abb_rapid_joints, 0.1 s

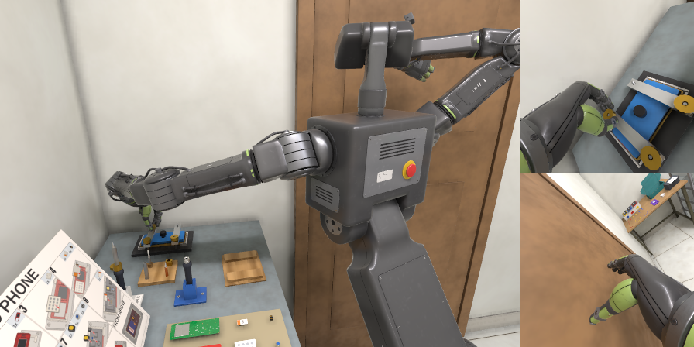R joints 34 144 30 141 -81 115 15, 217 -383 586, 82 -55 -14, -57 -80 -20, 96, tips 15 -12 123, 21 106 124, 4 106 125, -13 107 122, -28 104 102. L joints 61 59 -64 47 115 -64 -71, 539 486 60, 0 0 -100, -70 71 0, 17, tips 20 -31 124, 24 -61 125, 6 -64 125, -10 -40 58, -22 -40 52. Torso joints 433. Base. Camera -529 609 578, 84 -45 -32, -48 -88 -2
T_ROB_R: MoveAbsJ [33.7,144.0,30.4,140.7,-81.1,115.2,15.1], vmax, fine, tool0;
T_ROB_R: g_MoveTo 96.0;
T_ROB_R: Set_thumb [14.9,-12.0,123.1];
T_ROB_R: Set_index [21.1,105.7,124.2];
T_ROB_R: Set_middle [3.9,106.3,125.3];
T_ROB_R: Set_ring [-12.5,106.7,121.6];
T_ROB_R: Set_little [-28.1,104.4,102.2];
T_ROB_L: MoveAbsJ [60.7,58.7,-64.4,46.7,114.8,-64.1,-71.5], vmax, fine, tool0;
T_ROB_L: g_MoveTo 16.9;
T_ROB_L: Set_thumb [20.1,-30.7,124.0];
T_ROB_L: Set_index [23.7,-60.8,125.1];
T_ROB_L: Set_middle [5.7,-64.4,124.6];
T_ROB_L: Set_ring [-9.6,-39.9,57.6];
T_ROB_L: Set_little [-21.8,-40.3,52.4];
Set_torso [432.5];
Set_base [0.0,0.0,0.0];

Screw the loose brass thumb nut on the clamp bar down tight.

T_ROB_L: MoveAbsJ [58.2,64.6,-66.3,59.5,109.1,-51.1,-50.1], vmax, fine, tool0;
T_ROB_L: g_MoveTo 23.4;
T_ROB_L: Set_thumb [19.1,-26.7,124.0];
T_ROB_L: Set_index [23.7,-64.8,125.1];
T_ROB_L: Set_middle [5.7,-68.4,124.6];
T_ROB_L: Set_ring [-9.7,-39.5,58.5];
T_ROB_L: Set_little [-21.6,-39.8,53.4];
Set_base [0.2,0.1,0.0];
